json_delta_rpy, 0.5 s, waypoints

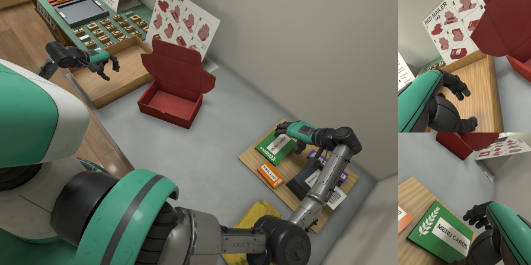R 520 -498 80, 17 -3 -98, 44 90 5, 79, tips 15 0 125, 21 95 126, 4 94 126, -12 94 122, -28 93 108. L 520 254 133, 17 -1 -98, -98 9 -17, 37, tips 15 -21 125, 23 -73 126, 7 -73 125, -10 -40 67, -21 -39 60. Base. Camera 45 -303 734, 50 16 -85, 38 -93 4

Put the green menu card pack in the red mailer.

{"right": {"position": {"x": 5.6, "y": 17.4, "z": -9.0}, "rotation": {"roll": 4.1, "pitch": 8.1, "yaw": 0.8}, "grip": 1.00, "thumb": {"thumb_x": 0.2, "thumb_y": -21.7, "thumb_z": -7.2}, "index": {"index_x": 0.1, "index_y": 20.7, "index_z": -7.7}, "middle": {"middle_x": 0.0, "middle_y": 22.5, "middle_z": -6.1}, "ring": {"ring_x": 0.0, "ring_y": 21.4, "ring_z": -5.5}, "little": {"little_x": -0.4, "little_y": 19.6, "little_z": -11.3}}, "left": {"rotation": {"roll": 0.0, "pitch": 0.0, "yaw": -0.1}, "thumb": {"thumb_x": 0.1, "thumb_y": 0.1, "thumb_z": 0.2}, "index": {"index_x": 0.0, "index_y": -0.2, "index_z": 0.0}, "middle": {"middle_x": 0.3, "middle_y": -0.1, "middle_z": -0.1}, "ring": {"ring_x": 0.0, "ring_y": 0.0, "ring_z": -0.3}, "little": {"little_x": 0.0, "little_y": 0.0, "little_z": -0.6}}}
